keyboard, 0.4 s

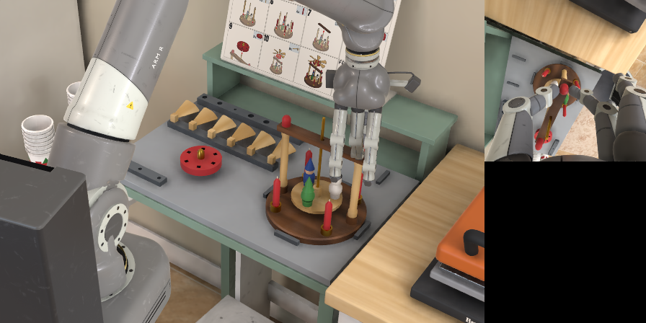R 236 868 1243, 8 100 -3, -28 0 -96, 16, tips 0 -23 176, 30 95 176, 0 16 178, -30 95 176. Camera 1095, 1 59 81, 100 -2 0

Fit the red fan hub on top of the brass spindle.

> a6 r26 w6 q1 z19 thumb 0 -5 0 index 0 20 -12 middle 0 10 0 ring 0 22 -14
